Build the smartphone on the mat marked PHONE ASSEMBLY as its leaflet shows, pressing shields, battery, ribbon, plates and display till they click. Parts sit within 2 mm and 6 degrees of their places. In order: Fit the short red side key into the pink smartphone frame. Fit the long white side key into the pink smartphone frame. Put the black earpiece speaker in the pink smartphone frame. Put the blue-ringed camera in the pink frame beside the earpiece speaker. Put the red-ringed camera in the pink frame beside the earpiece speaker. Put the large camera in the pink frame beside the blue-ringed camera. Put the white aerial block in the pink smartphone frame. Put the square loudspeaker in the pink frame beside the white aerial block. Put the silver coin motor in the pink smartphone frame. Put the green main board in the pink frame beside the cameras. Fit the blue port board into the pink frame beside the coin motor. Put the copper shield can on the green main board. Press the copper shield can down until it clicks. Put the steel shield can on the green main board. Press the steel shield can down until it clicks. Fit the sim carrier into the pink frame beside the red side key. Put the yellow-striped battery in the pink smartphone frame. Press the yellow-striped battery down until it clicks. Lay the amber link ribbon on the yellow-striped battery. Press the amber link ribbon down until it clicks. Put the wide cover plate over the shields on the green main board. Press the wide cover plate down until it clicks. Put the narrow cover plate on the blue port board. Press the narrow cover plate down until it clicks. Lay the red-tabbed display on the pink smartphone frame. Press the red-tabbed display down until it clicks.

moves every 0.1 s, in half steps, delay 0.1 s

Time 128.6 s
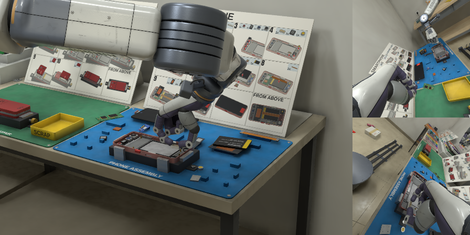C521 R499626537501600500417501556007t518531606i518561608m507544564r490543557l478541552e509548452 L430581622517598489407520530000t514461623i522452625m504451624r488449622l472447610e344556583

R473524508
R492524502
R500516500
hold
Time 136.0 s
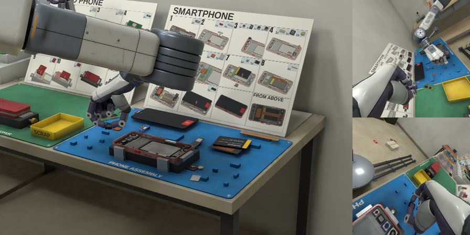C521 R466628570500600500405500533005t518533606i518560609m507544565r490542557l478541553e504564487 L430581622517598489407520530000t514461623i521452625m504451624r488449622l472447610e344556583

R535486464500552500500
R535490464500552500500
R537492465500552500500
R537492465500552500500
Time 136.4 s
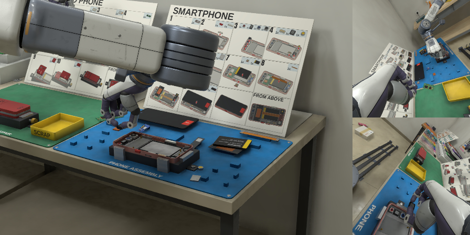C521 R473626563500600500425500566005t518533606i518560609m507544565r490542557l478541553e508558471 L430581622517598489407520529000t514461623i521452625m504451624r488449622l472447610e344556583

R537494465500552500500
R535496464499552502500t499502499i501495497
R538498464500554500500
R537498465500554500500
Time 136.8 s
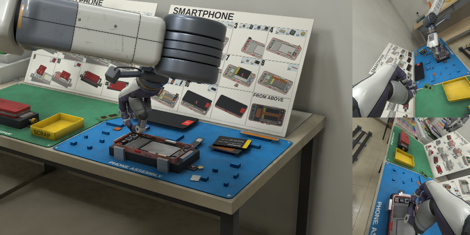C521 R481625555500600500456500590005t518532607i518560608m507544565r490542557l478541553e509551458 L430581622517598489407520530000t514461623i521452625m504451624r488449622l472447610e344556583

R535498464500552500500
R535498464500552500500
R536500467500554500500
R537500465500554500500
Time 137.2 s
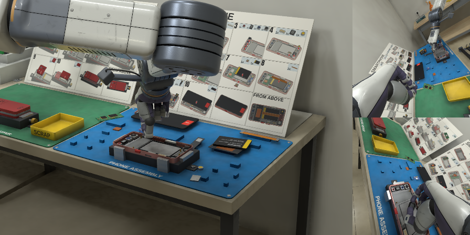C521 R489624547500600500494500600005t517532607i518560608m507544565r490542557l478541553e508545449 L430581622517598489407520530000t514461623i521452625m504451624r488449622l472447610e344556583

R537502465500554500500
R537502465500552500500
R537504465500554500500
R533506468500552500500
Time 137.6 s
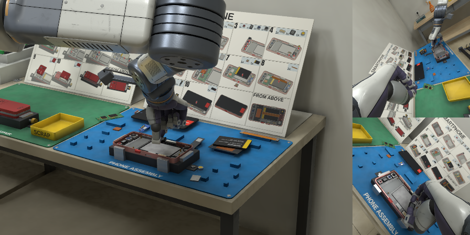C521 R497625539500600500534500594005t517532607i518560608m507544565r490542557l478541553e507541443 L430581622517598489407520530000t514461623i521452625m504451624r488449622l472447610e344556583

R528512474500540500500
R519516481500528500500
R510520490498516499500
R502524496
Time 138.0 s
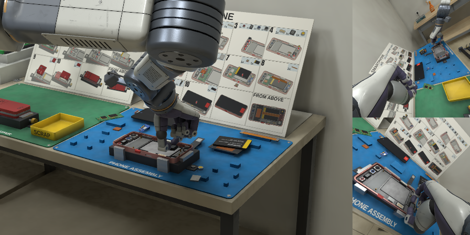C521 R501628535500600500554500584005t517532607i518560608m507544565r490542557l478541553e507541443 L430581622517598489407520530000t514461623i521452625m504451624r488449622l472447610e344556583

R500516500
R499506502
hold
R500500500
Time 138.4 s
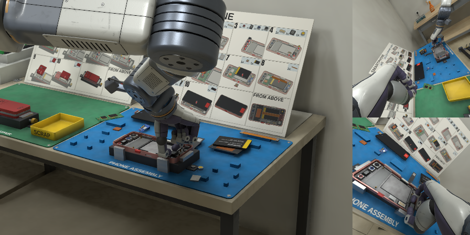C521 R501630535500600500554500584005t517532607i518560608m507544565r490542557l478541553e507542444 L430581622517598489407520530000t514461623i521452625m504451624r488449622l472447610e344556583

hold
R500500500501502503500
R497500501501504503500
R498502499
hold
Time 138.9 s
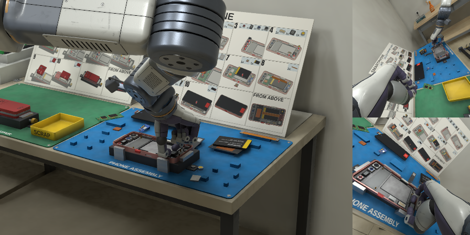C521 R501630535499600500556500583005t517532607i518560608m507544565r490542557l478541553e507542444 L430581622517598489407520530000t514461623i521452625m504451624r488449622l472447610e344556583

R500504500
hold
hold
hold
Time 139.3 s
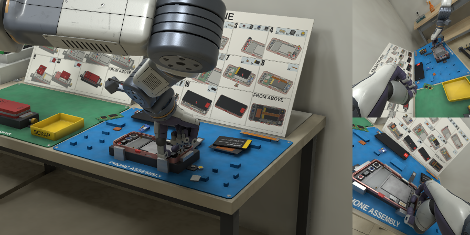C521 R501631535499600500556500583005t517532607i518560608m507544565r490542557l478541553e507542444 L430581622517598489407520530000t514461623i521452625m504451624r488449622l472447610e344556583

Rt500502499i500498499
Rt500499500i500499500
R500494500t500498500i500502500
R500488500t500498500
R500484500t500499500i500503500m500500502r500499502l500500501
R500484500m500499505r500499504l501498503
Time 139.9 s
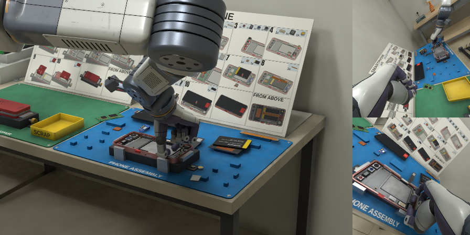C521 R501629535499600500556500583008t517530607i518561608m507544565r490542557l478541553e507541443 L430581622517598489407520530000t514461623i521452625m504451624r488449622l472447610e344556583

R502488501t500501500m500499507l501498503
Rl501498503
R500500500m500500504r500500502l500500502
Rr500500502l500500502
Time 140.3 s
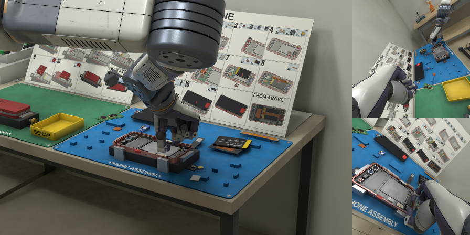C521 R501627535499600500556500583007t517531607i518563608m507543572r490541562l479539556e507541443 L430581622517598489407520530000t514461623i521452625m504451624r488449622l472447610e344556583

R503500499499500502500r500500502 Li500498500
R522500498494500503500r500500502l501500502
R544500499487500507500r500500502
R561506496483500511500m499500501r500500502 Li501498500
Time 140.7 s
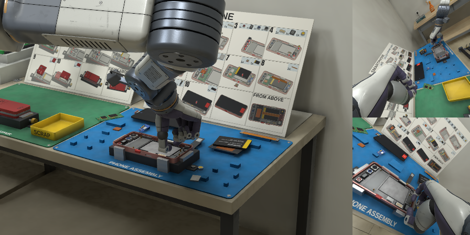C521 R504627535497600497556504583007t517531607i518563608m507543574r490541564l479539558e507540443 L430581622517598489407520530000t514461623i521452625m504451624r488449622l472447610e344556583

R570514497479498514500l500500501
R554522497485498510500
R530530498490500506500 Li500497500
R513534498
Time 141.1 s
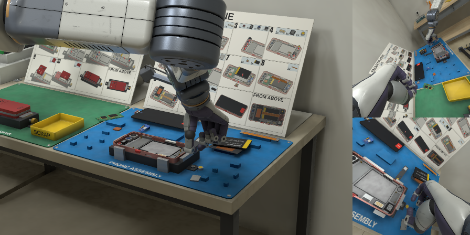C521 R516631534489598485554519582007t517531607i518563608m506543574r490541565l479539560e508544446 L430581622517598489407520530000t514461623i522452625m504451624r488449622l472447610e344556583

R503528499
R500516500
hold
R500500500
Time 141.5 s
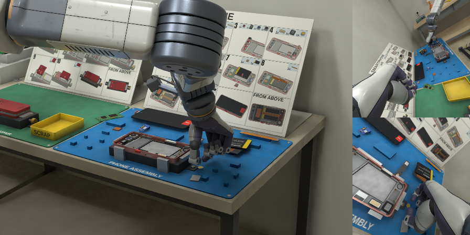C521 R517636534489598483554520582007t517531607i518563608m506543574r490541566l479539560e508545448 L430581622517598489407520530000t514461623i521452625m504451624r488449622l472447610e344556583

hold
R500500500503500499500
R501500498510498494500
R500500496518496487500
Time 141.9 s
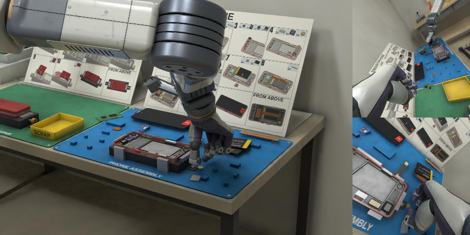C521 R517636534492599488554514583007t517531607i518563608m506543574r490541566l479539560e508545447 L430581622517598489407520530000t514461623i521452625m504451624r488449622l472447610e344556583

R497500494523496483500
R496502495524496485500
R496506498516498491500
R498510499
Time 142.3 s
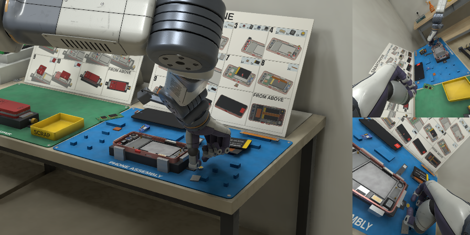C521 R517636533501600502553498585007t517531607i518563608m506543574r490541566l479539560e507542443 L430581622517598489407520530000t514461623i521452625m504451624r488449622l472447610e344556583

R500512500500500500500
R500512500
R500508500
R500506500
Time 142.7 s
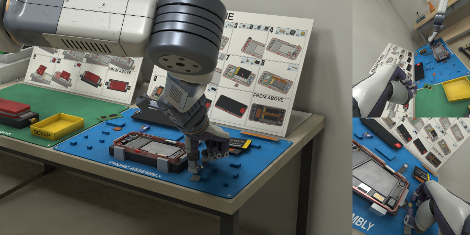C521 R517638533501600501553499585007t517531607i518563608m506543574r490541566l479539560e507543444 L430581622517598489407520530000t514461623i521452625m504451624r488449622l472447610e344556583

hold
hold
Rt500505500i500495500
hold
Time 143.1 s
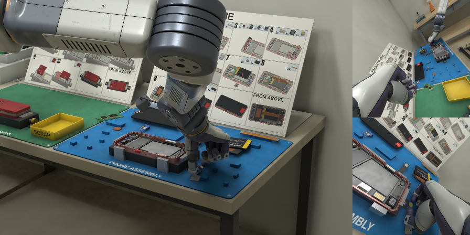C521 R517639533501600501553499585005t517532607i518562608m506543574r490541566l479539560e507543444 L430581622517598489407520530000t514461623i521452625m504451624r488449622l472447610e344556583

Ri500495500
Ri501494500
Rt500498499i500498499
Rt501500498i501497498m500500498r500500499l500501498
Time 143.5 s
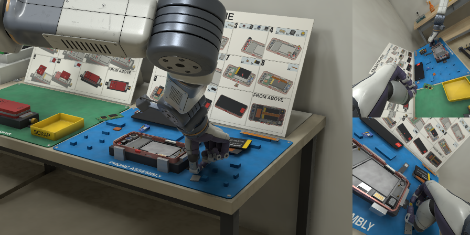C521 R517639533501600501553499585000t517535607i518557609m506543574r490541566l479539560e507543444 L430581622517598489407520530000t514461623i521452625m504451624r488449622l472447610e344556583

Rt501502497i501498497m501500497r500500497l501500497 Li500498500
Rt501503498i501496498m501500497l501500497
Rt500503499m500500497r500500497l501500497
Rm500500497r500500497
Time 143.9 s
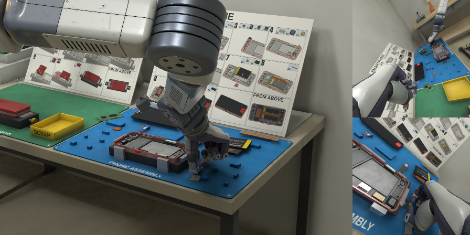C521 R517639533501600501553499585000t518535606i519557607m507543571r490541562l479539556e507543444 L430581622517598489407520530000t514461623i521452625m504451624r488449622l472447610e344556583

Rm500500497l500500498
R500500500m500500497r500500497l500501498
R500494500m500500497
R500482500
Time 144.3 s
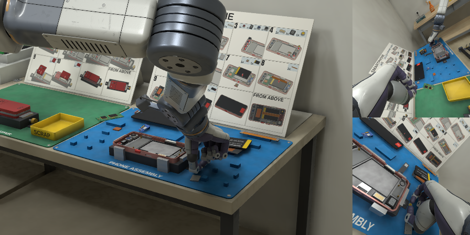C521 R517638533501600501553499585000t518534606i519556608m506543566r491541559l479540553e507543444 L430581622517598489407520530000t514461623i521452625m504451624r488449622l472447610e344556583

R498462504m500501498r499501499l500501499
R493446512
R480440537
R467448557499502502500r500501499
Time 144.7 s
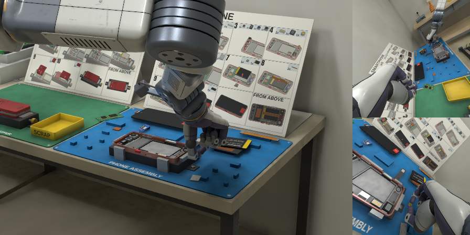C521 R515628537501600501553498585001t518534606i519556608m506544565r490541558l478541553e507540443 L430581622517598489407520530000t514461623i521452625m504451624r488449622l472447610e344556583

R468480555
R477510542497502501500e507532538
R489526521e505518528
R496524507e502510517 Li501498500
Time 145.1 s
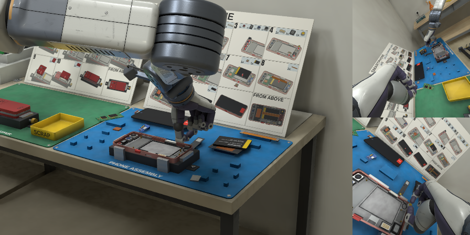C521 R510628546500600500554500584001t518534606i519556608m506544565r490542558l479541552e508546450 L430581622517598489407520530000t514461623i521452625m504451624r488449622l472447610e344556583

R498516499
hold
hold
hold
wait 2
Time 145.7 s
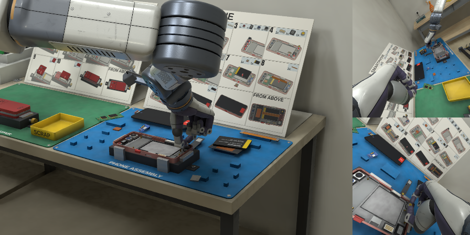C521 R510630546500600500554500584001t518534606i519556608m506544565r490542558l479541552e509547450 L430581622517598489407520530000t514461623i522452625m504451624r488449622l472447610e344556583

R501502498
R500504500
R500504500
R500504500
hold
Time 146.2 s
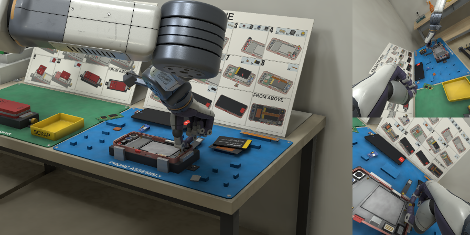C521 R510631546500600500554500584001t518534606i519556608m506544565r490542558l479541552e509547450 L430581622517598489407520530000t514461623i522452625m504451624r488449622l472447610e344556583

hold
hold
Rt500502499i500498499
Rt501500500i500499500 Li500498500
Rt500498500i500502500
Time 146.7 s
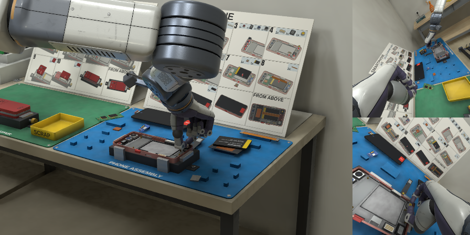C521 R510631546500600500554500584001t518534606i519556608m506544565r490542558l479541552e509547450 L430581622517598489407520530000t514461623i522452625m504451624r488449622l472447610e344556583

Rt500497500i500503500
Rt500499500i500504500m500500502r500500501l500500501
Rm500499505r500500503l500500503
R500498500i499501500m500500506r500499504l500499503
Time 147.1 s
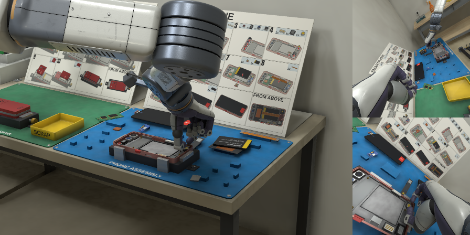C521 R510631546500600500554500584004t518533606i519560608m506544567r490542559l478541554e509547450 L430581622517598489407520530000t514461623i522452625m504451624r488449622l472447610e344556583

R500492500m500500506r500500504l500500503
R502486501t499500500m500500504r500500503l500500502
R502482501r500500502l500500502
R500486500m500500502r500500502
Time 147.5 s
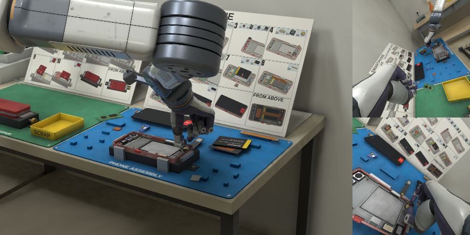C521 R510628546500600500554500584004t517533606i518560608m507543573r490542563l478540557e509546450 L430581622517598489407520530000t514461623i522452625m504451624r488449622l472447610e344556583

Rl500500501
R501498498r500500502
Rr500499501l501500501
R500500500r500499501
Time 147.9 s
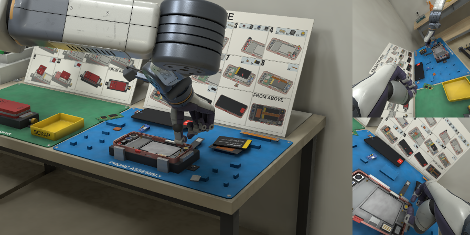C521 R510627546500600500554500584004t517533606i518560608m507543574r490541565l478540558e508546449 L430581622517598489407520530000t514461623i522452625m504451624r488449622l472447610e344556583

R493500510499496502500t499488500i498512500
R480500528498488504500t499489500l500499501
R470500547498480504500t500491500i499510500
R459500564497472505500t500497500
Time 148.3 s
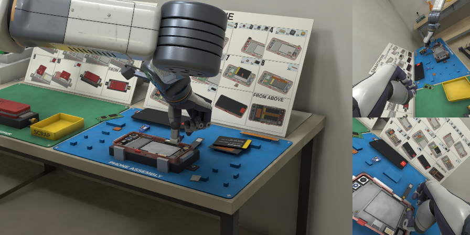C521 R506627551498600499547502588020t516522606i517572608m507544574r490541566l478539559e509548453 L430581622517598489407520530000t514461623i522452625m504451624r488449622l472447610e344556583

R452500572498468508500
R450500573498468508500
R450500573498468508500
R450502573500468509500
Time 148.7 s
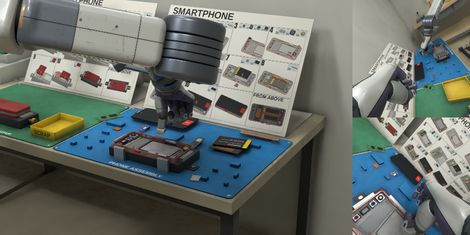C521 R494627569492600495521506598022t517521606i517573608m507544574r490541566l478539559e509555467 L430581622517598489407520530000t514461623i522452625m504451624r488449622l472447610e344556583

R450502571500468509500
R452502572501468507500
R452502572501470507500
R450504573501468510500
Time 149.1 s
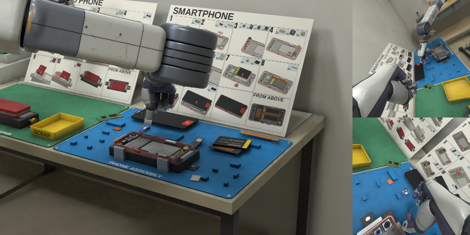C521 R484628582488599493500507600022t517521606i517573608m507544574r490541566l478539559e506561482 L430581622517598489407520530000t514461623i522452625m504451624r488449622l472447610e344556583

R450506573501468510500
R452506572501470510500
R450506571501470510500
R450508571502468508500e454518582
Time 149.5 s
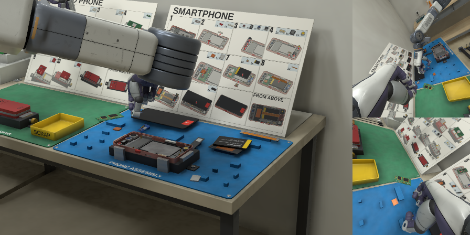C521 R473629598482598490477506597022t516521606i517573608m507544574r490541566l478539559e498567499 L430581622517598489407520530000t514461623i522452625m504451624r488449622l472447610e344556583

R452512572504468509500e445518586
R452518572504470509500
R459524560502476508500
R471530541502482505500
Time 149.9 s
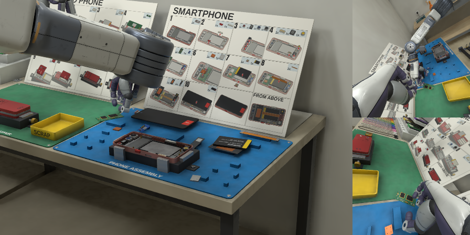C521 R462633613477597487454501589022t516521606i517573608m507544574r490541566l478539559e484571518 L430581622517598489407520530000t514461623i522452625m504451624r488449622l472447610e344556583

R487526520504490502500
R496512507
R502502501
hold
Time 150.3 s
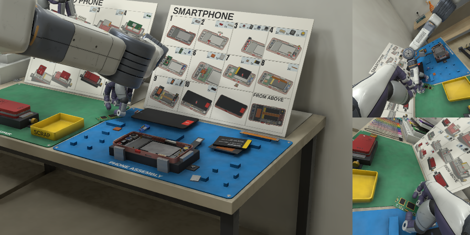C521 R461636615477597488452499588022t516521606i517573608m507544574r490541566l478539559e479573522 L430581622517598489407520530000t514461623i522452625m504451624r488449622l472447610e344556583

hold
R500506500
R500512500
R500512500
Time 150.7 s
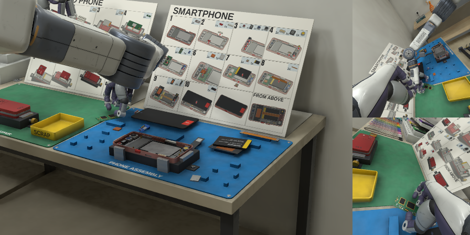C521 R461637615477597488452500588022t516521606i517573608m507544574r490541566l478539559e479573522 L430581622517598489407520530000t514461623i522452625m504451624r488449622l472447610e344556583

R500510500 Li500497500
R498510499
R498508499
hold
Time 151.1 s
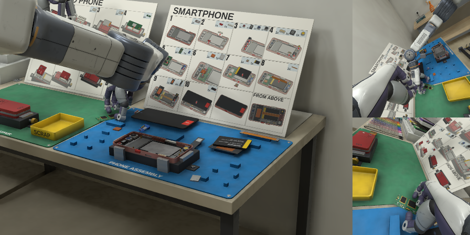C521 R461639615477597488452500588022t517521606i517573608m507544574r490541566l478539559e478574523 L430581622517598489407520530000t514461623i521452625m504451624r488449622l472447610e344556583

hold
Rt501505500i501495500
hold
Ri500495500
Ri500495500
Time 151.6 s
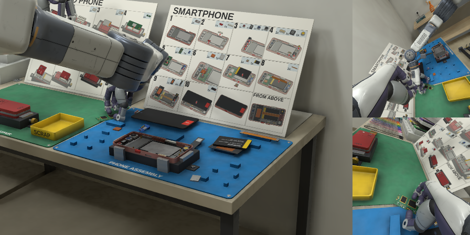C521 R461639615477597488452500588016t517525606i517568608m507544574r490541566l478539559e478574523 L430581622517598489407520530000t514461623i521452625m504451624r488449622l472447610e344556583

Rt500499500i500499500
Ri500497498m500500499
Rt500502499i501497498m500500497r500500497l501500497
hold
